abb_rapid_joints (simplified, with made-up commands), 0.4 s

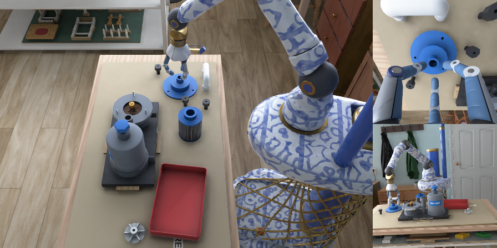R joints 33 44 16 94 -16 44 -82, 532 -185 900, 1 0 -100, 30 95 0, 39, tips 0 -28 146, 24 14 147, -24 14 147. Torso joints 582. Base. Camera 268 817 1874, 14 -60 -78, -97 -23 0
MoveAbsJ [32.9,44.3,16.2,93.7,-16.3,43.7,-81.7], v10, fine, tool0;
g_MoveTo 38.9;
Set_thumb [0.0,-27.5,146.5];
Set_index [23.9,13.6,146.6];
Set_middle [-23.7,13.5,146.6];
Set_torso [582.2];
Set_base [0.0,0.0,0.0];

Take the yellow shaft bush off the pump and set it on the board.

MoveAbsJ [26.3,42.0,17.3,90.0,-15.0,49.9,-76.0], v200, fine, tool0;
g_MoveTo 39.5;
Set_thumb [0.0,-27.8,146.4];
Set_index [24.2,13.8,146.5];
Set_middle [-24.0,13.6,146.6];
